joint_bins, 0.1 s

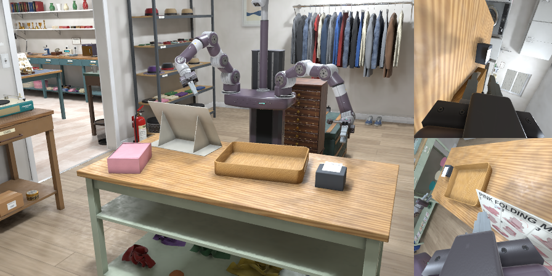R joints 17 42 -21 102 -125 -59 103, 561 -173 1107, 35 63 -70, 57 -73 -37, 0. L joints 68 60 20 74 -73 -65 114, 440 618 904, 96 6 -27, 27 0 96, 26. Torso joints 705. Base. Camera 2451 912 1514, -84 -45 -30, -47 88 -2

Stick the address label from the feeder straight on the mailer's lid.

128 127 128 130 128 128 127 1 129 127 128 129 128 127 128 71 128 147 128 128
